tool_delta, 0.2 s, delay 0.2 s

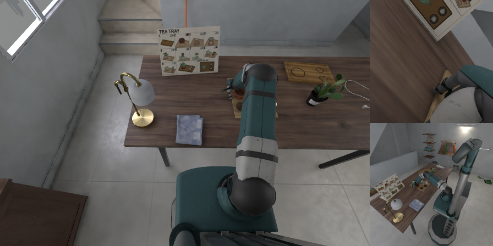R 310 835 731, 16 99 0, 0 0 100, 67, tips 15 -8 123, 16 104 124, 6 44 75. Base. Head 0 60. Camera 848, 0 87 50, 100 0 0

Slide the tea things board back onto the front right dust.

R431490511500491500501t499501500i499503499m500500500 B500500500
